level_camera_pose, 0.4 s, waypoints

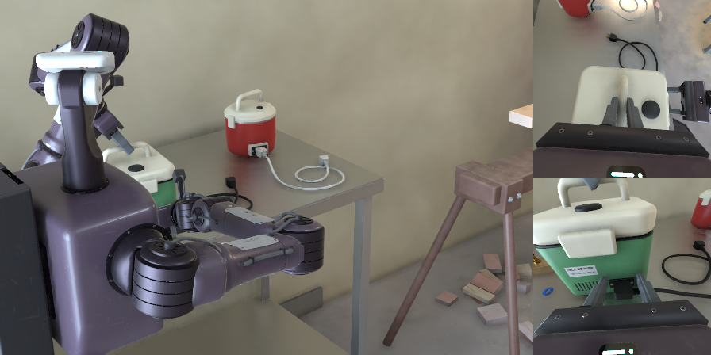R -264 865 1765, -45 37 81, 87 0 49, 52. L -351 728 1849, 46 84 29, 50 2 -87, 15. Camera 929, -1 40 92, 100 2 0
R434716691455537581587500549052 L412682712546584529550502413015

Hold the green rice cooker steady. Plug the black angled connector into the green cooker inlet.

R440707678455537581587500549052 L412682712546584529550503414000
